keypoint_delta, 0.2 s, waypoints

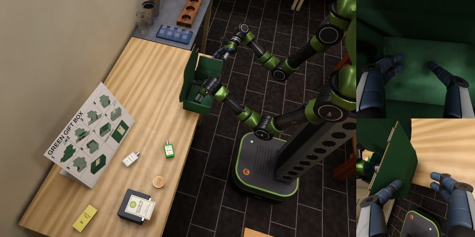R 261 1123 1099, -68 64 -36, -8 42 90, 60, tips 0 -39 145, 12 38 146, -12 38 146. L 144 1206 883, -35 93 5, 30 6 95, 49, tips 0 34 145, 12 -33 147, -12 -33 147. Base. Camera 2089, 2 85 52, 100 -3 0

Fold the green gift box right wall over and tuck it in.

R479487489510505491515515496t500499500i500500500m500500500 L499516500508502512499500485t500511502i500500500m500494502 B500500500
